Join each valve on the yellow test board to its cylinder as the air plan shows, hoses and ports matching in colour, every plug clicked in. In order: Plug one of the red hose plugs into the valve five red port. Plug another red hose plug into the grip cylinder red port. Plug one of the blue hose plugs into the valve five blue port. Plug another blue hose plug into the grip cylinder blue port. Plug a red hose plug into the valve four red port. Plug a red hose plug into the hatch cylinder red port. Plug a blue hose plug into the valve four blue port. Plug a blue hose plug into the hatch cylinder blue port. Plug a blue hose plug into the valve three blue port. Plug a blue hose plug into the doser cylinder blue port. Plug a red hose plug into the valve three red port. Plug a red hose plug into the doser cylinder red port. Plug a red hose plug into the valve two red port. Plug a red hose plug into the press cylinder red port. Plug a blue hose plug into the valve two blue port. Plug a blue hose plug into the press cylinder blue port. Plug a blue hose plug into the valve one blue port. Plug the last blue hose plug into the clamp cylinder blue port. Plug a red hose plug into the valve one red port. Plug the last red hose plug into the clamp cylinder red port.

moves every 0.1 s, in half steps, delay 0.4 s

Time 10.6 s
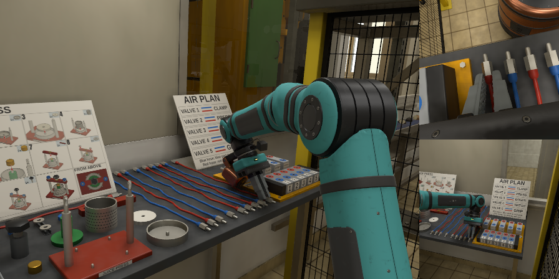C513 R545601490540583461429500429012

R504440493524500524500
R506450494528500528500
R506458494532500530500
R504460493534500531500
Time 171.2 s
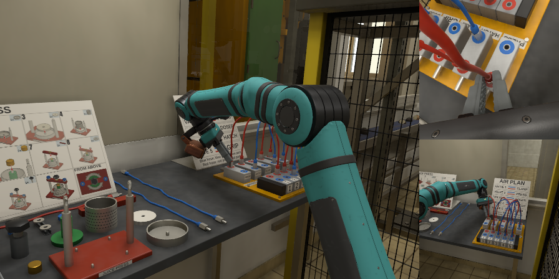C513 R521586535562578493483505402012

hold
hold
hold
R500496498
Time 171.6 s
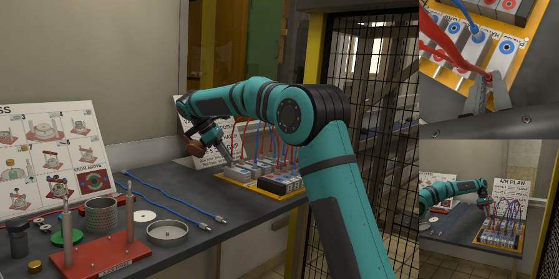C513 R522586535561579493483505402012

hold
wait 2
R500498498500500502510
R500498498500500502507
hold
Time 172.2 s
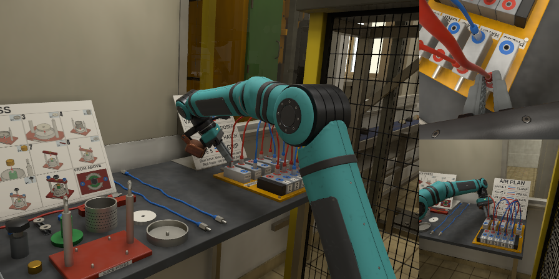C513 R521586535561579493483504402012

R501496496502500500500
R497490496502500498500
R482472499502500498500
R462452503502502498500
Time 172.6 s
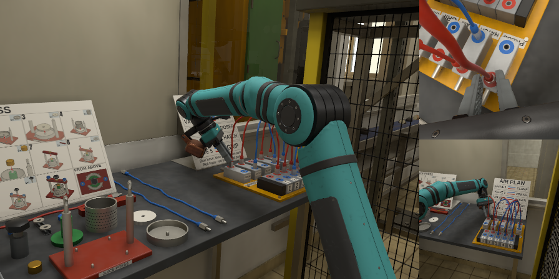C513 R521586535561579493483504402019

R442436504502504500500
R427428501502508502500
R421424490507510507500
R425430470514512511500
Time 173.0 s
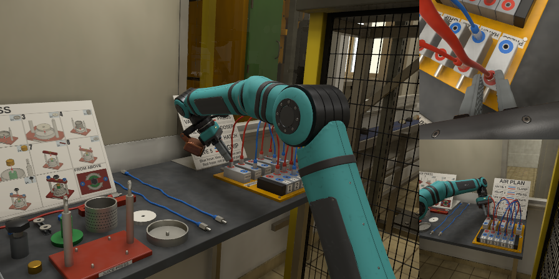C513 R518582535561579493483505402019

R448456431511518512500
R478488398504522509500
R498514378498526507500
R508524372495526504504
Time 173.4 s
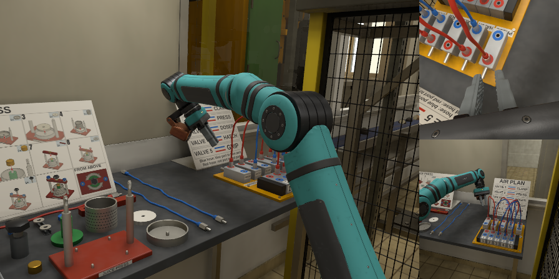C513 R504569534558581494477509403019

R511528373494526502500
R511528374493526503500
R510528374493526503500
R513528375492526502500
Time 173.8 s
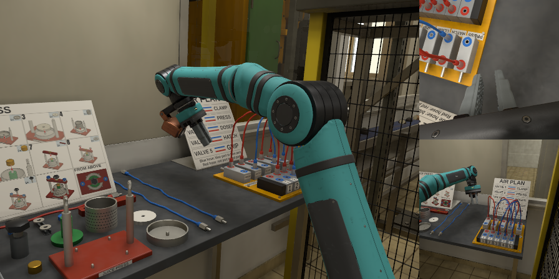C513 R502569514553584486462509408023

R514530373493526499500
R512530375492526498500
R511532377492524498500
R511538383492524499500
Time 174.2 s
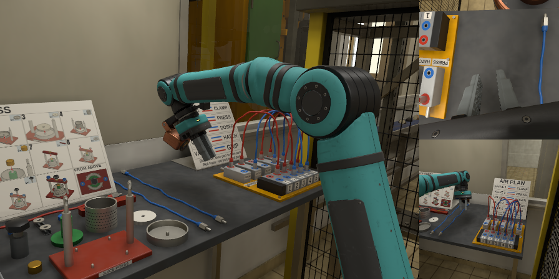C513 R504575491549583475448505415023

R511542394493520501500
R508544414497516503500
R506544444499512501500
R502540468
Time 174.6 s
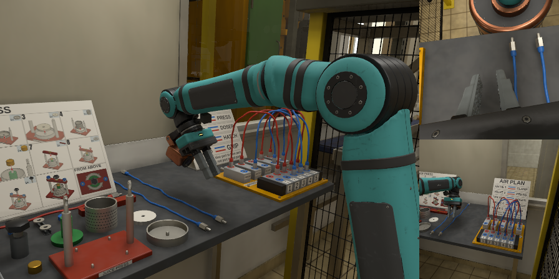C513 R506582468545581463435502424023

R502526487
R501510493
hold
R501498499
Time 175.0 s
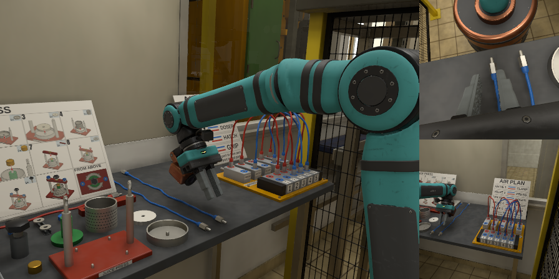C513 R507590456542581459429501429023

hold
hold
hold
hold
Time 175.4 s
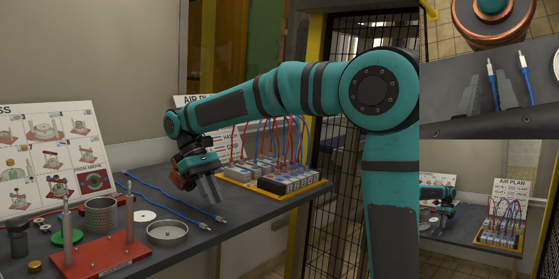C513 R507592456542581458429500430023

R501498499
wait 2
R504520496500502500500
R506542494
R506550491
R504542493499502501500
R503522494
hold
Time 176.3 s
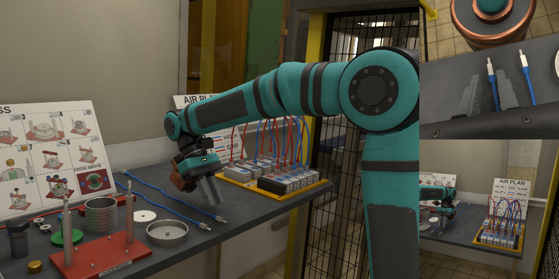C513 R508596456541581458428500430023

hold
R501498499503500500478
hold
hold
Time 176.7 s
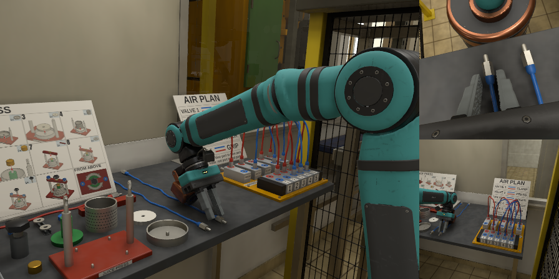C513 R508601455541581457428499431023

hold
hold
hold
R503476500504500504500
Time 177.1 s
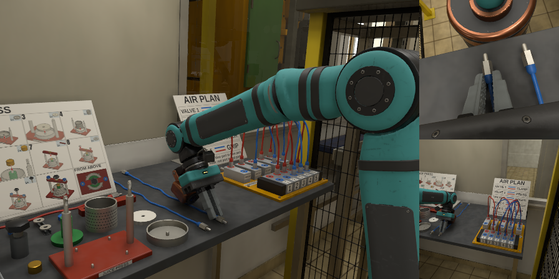C513 R508601455541581458428500431012

R507452504509500508500
R520432514516500515500
R535430525522500521500
R546436533527498526500
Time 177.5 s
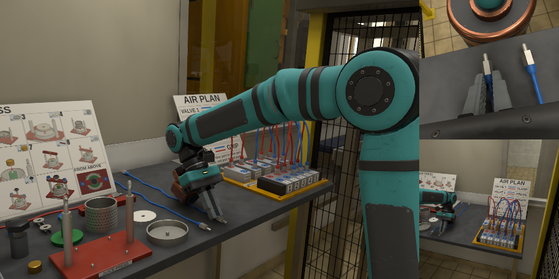C513 R508601455540581458428500431012

R553440540530498529500
R555442541530498529500
R556442543532500528500
R556444543532500528500
